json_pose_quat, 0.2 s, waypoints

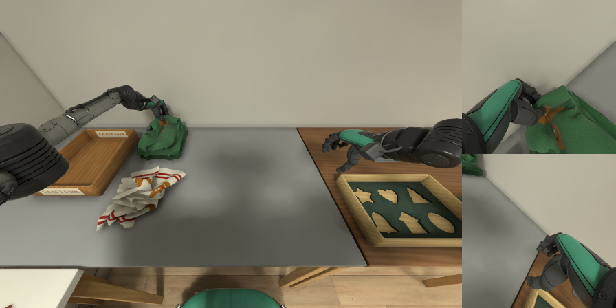R 473 -310 147, 18 3 -98, 97 17 18, 60, tips 15 9 125, 21 84 125, 4 85 125, -12 85 121, -27 83 111. L 773 309 96, 17 -6 -98, -96 20 -17, 2, tips 19 -43 122, 22 -61 126, 4 -59 125, -13 -53 122, -28 -55 109. Base. Head 0 36. Camera 150 0 482, 71 0 -70, 0 -100 0
{"right": {"position": [0.473, -0.310, 0.147], "rotation": [0.060, 0.640, 0.763, 0.069], "gripper": 0.060, "thumb": [0.015, 0.009, 0.125], "index": [0.021, 0.084, 0.125], "middle": [0.004, 0.085, 0.125], "ring": [-0.012, 0.085, 0.121], "little": [-0.027, 0.083, 0.111]}, "left": {"position": [0.773, 0.309, 0.096], "rotation": [0.046, -0.629, 0.772, -0.076], "gripper": 0.002, "thumb": [0.019, -0.043, 0.122], "index": [0.022, -0.061, 0.126], "middle": [0.004, -0.059, 0.125], "ring": [-0.013, -0.053, 0.122], "little": [-0.028, -0.055, 0.109]}, "base": [0.000, 0.000, 0.000], "head": [-0.001, 0.630]}

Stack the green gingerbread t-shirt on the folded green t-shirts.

{"right": {"middle": [0.004, 0.084, 0.125], "little": [-0.027, 0.087, 0.109]}, "left": {"position": [0.778, 0.308, 0.094], "rotation": [0.054, -0.628, 0.771, -0.087], "gripper": 0.000, "thumb": [0.016, -0.043, 0.122], "index": [0.021, -0.055, 0.124], "middle": [0.004, -0.058, 0.125], "ring": [-0.013, -0.058, 0.122], "little": [-0.028, -0.061, 0.109]}}
